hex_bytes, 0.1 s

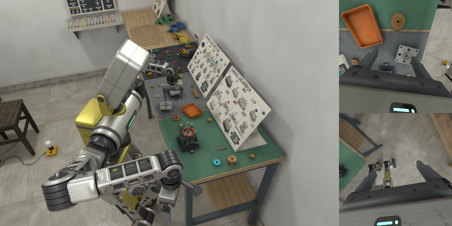R -27 763 406, 0 100 0, -27 0 -96, 110. L -22 953 1192, 1 100 0, -100 1 -5, 90. Base. Camera 1055, -3 67 74, 100 5 0

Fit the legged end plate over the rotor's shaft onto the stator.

80080080080080080000078E8C382E7F88008182D9800800800
